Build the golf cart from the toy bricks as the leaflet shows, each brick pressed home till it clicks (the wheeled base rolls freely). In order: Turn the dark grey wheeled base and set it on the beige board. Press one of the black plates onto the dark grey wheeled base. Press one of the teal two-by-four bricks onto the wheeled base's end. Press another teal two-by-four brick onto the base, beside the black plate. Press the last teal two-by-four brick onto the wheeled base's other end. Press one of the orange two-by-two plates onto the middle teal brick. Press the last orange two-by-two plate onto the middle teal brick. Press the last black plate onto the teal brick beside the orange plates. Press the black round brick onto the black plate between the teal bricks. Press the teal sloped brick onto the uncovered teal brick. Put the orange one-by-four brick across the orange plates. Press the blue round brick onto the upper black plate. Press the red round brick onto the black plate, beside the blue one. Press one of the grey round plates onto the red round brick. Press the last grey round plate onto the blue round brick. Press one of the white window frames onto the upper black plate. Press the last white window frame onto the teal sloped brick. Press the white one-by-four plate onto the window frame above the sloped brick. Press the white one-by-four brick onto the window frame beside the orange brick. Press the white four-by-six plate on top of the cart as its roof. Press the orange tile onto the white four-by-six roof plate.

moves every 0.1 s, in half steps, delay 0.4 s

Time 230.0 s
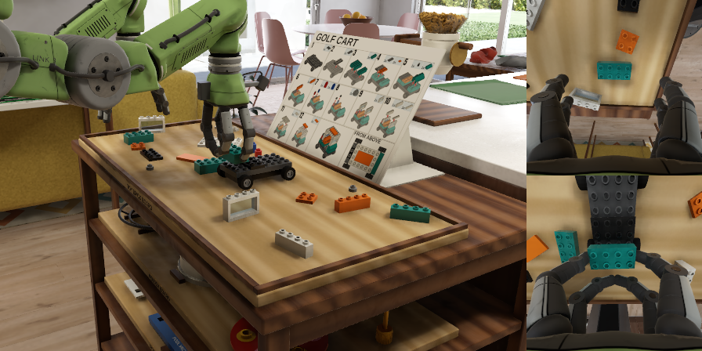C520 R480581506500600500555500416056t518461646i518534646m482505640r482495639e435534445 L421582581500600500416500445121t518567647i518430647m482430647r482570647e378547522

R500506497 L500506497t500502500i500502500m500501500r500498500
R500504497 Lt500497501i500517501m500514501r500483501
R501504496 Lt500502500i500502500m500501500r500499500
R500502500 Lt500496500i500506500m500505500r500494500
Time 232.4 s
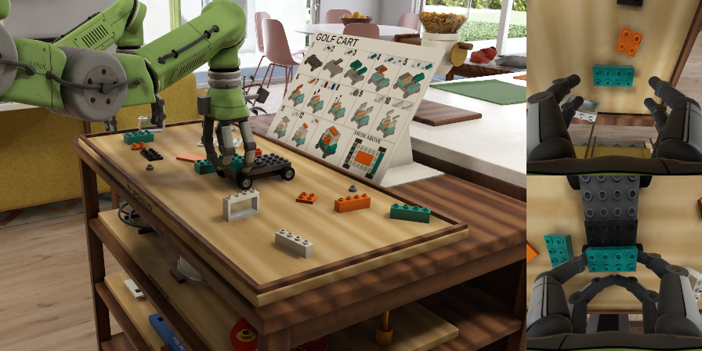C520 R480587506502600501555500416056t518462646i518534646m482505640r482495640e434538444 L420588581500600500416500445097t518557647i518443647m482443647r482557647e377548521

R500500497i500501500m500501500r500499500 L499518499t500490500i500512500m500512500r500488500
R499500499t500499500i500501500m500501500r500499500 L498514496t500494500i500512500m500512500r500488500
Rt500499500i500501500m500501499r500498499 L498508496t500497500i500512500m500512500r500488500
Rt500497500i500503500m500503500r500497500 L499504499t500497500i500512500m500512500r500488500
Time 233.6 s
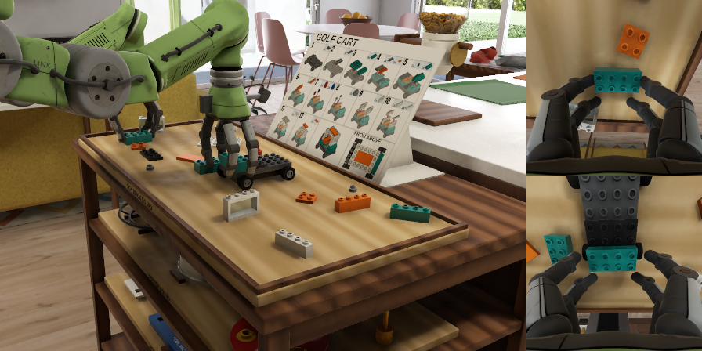C520 R480587506500600500554500416095t518442647i518553647m482541647r482459647e435538445 L421593581500600500416500445059t518542647i518466647m482473646r482527646e377551521

R508480450500604500500t500505500 L549440458500520500500
R508486450499604501500 L570458445500532500500
R511490450499604501500e493500478 L581480438500540500500
R510494447499602501500e492500476 L584492436500546500500
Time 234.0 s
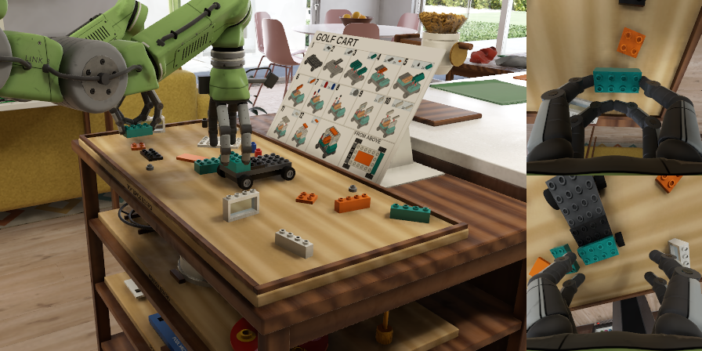C520 R482577499500600500507500400102t518439647i518558647m482557647r482444647e434535441 L423586579500600500415500448057t518540646i518467646m482495638r482505638e378547521

R509498446499598501500e489502474 L583494433499550499500
R506508452497574500500e489508479 L583494433499554499500
R504516463499546499500e491510483 L583494433499556499500
R502514480500522500500 L585496434499558499500
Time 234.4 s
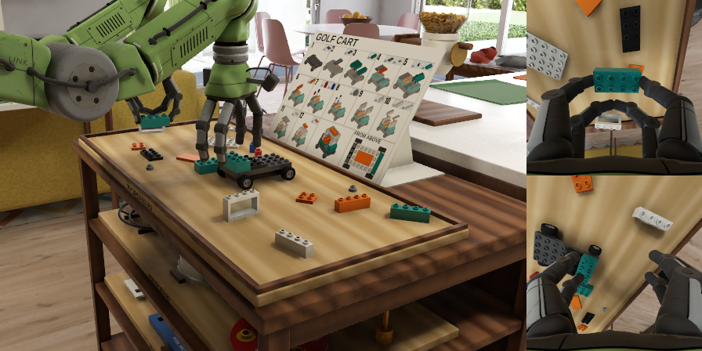C520 R484574490500600501443501418099t518443647i518558647m482557647r482443647e433536437 L437580569500600501405500469056t518540646i518467646m482495639r482505639e382543520

L585494434499560499500
L585494434500560497500
L584494436500558497500
L584494436500556497500
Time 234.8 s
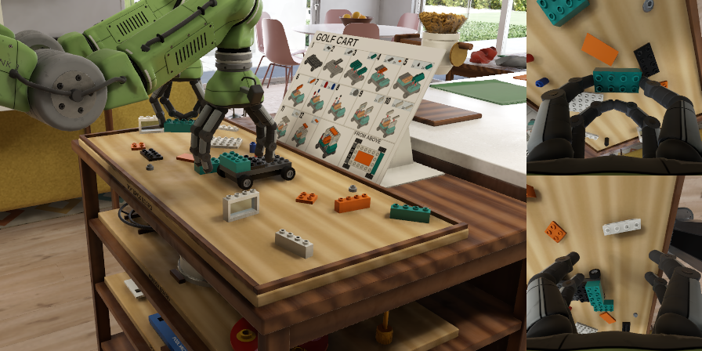C520 R485577481500600500412500453099t518443647i518558647m482557647r482443647e430538432 L455579555499600500400499508056t518540646i518467646m482495639r482505639e390541519

R497498497 L584492436500554497500
L583492433499550499500
L582494434499546499500
L581498438500540497500
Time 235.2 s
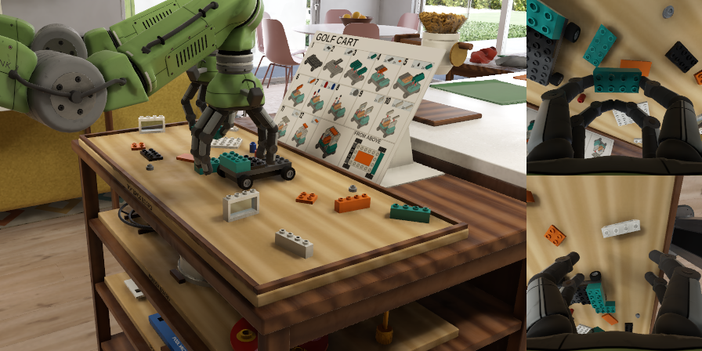C520 R485577481500600500411500454099t518443647i518558647m482557647r482443647e430538432 L473578541499600500413499549056t518540646i518467646m482495639r482505639e402537517

L574504443500532497500
L552514461500520497500
L527522479498508496500
L507516493498502496500
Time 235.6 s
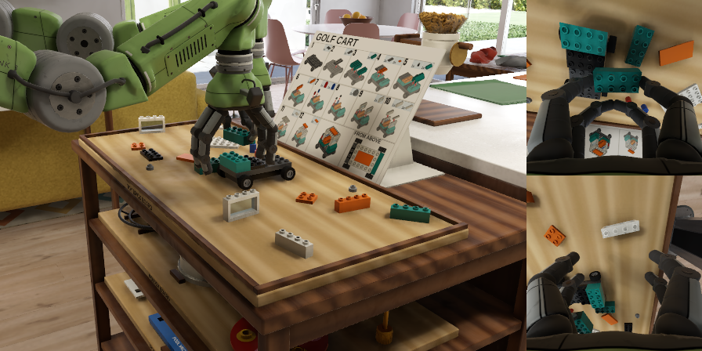C520 R485577480500600500411500454099t518443647i518558647m482557647r482443647e430538432 L491577527498600500436499577056t518540646i518467646m482495639r482505639e416532514

L499506501
hold
hold
hold
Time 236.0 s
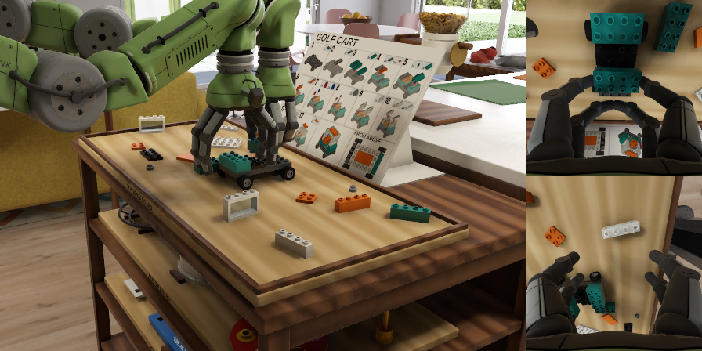C520 R486577480500600500411500454099t518443647i518558647m482557647r482443647e430538432 L501581519499600500446499584056t518540646i518467646m482495639r482505639e425528511

hold
hold
L496498502
hold
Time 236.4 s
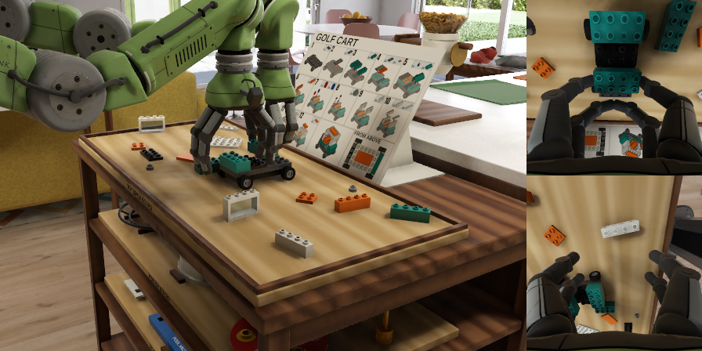C520 R485577480500600500411500454099t518443647i518558647m482557647r482443647e430538432 L501581519500600500446500584056t518540646i518467646m482495639r482505639e425529511

L496498502
hold
hold
hold
hold
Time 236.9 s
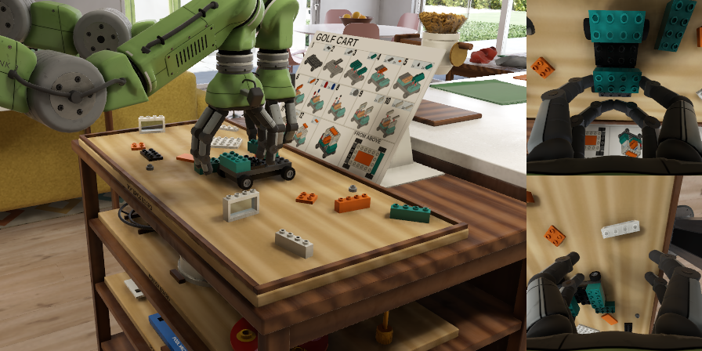C520 R485577480500600500411500454099t518443647i518558647m482557647r482443647e430538432 L501581520500600500446500584056t518540646i518467646m482495639r482505639e425529511

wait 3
L499506499
L500514497500498500500
L500512497
L499506499
L497504497
L497504497
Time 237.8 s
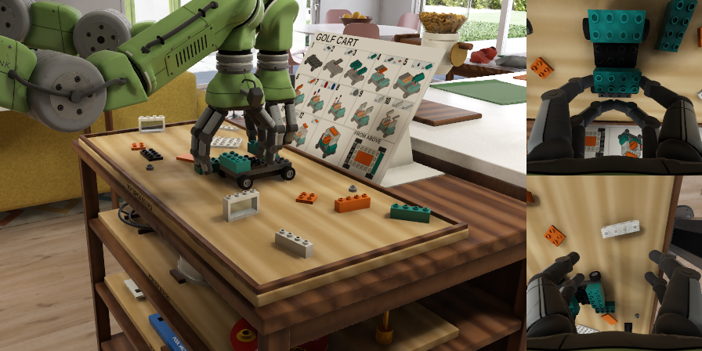C520 R485577480500600500411500454099t518443647i518558647m482557647r482443647e430538432 L501582520500600500446500584056t518540646i518467646m482495639r482505639e425530511

L497502500
L494502503
hold
L497504500
